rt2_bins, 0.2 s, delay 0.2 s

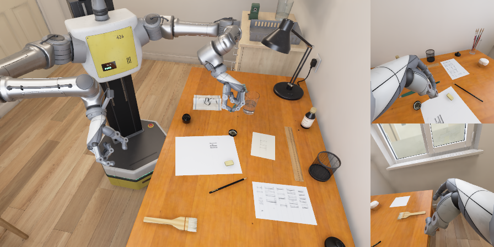R 666 -201 214, 59 39 -70, 55 -84 -1, 34, tips 14 16 125, 16 86 127, 7 47 80, -11 43 71. L 707 248 224, 37 -34 -87, -67 -74 0, 0, tips 18 -43 123, 20 -58 125, 7 -48 73, -11 -45 65. Camera 1162 -257 801, -60 38 -70, 54 84 -1

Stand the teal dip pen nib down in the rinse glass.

0 128 128 128 128 128 128 170 128 128 128 128 128 128 128 128 128 128 128 128 116 160 136 110 111 138 255 128 128 128 128 128 128 128 128 128 128 128 128
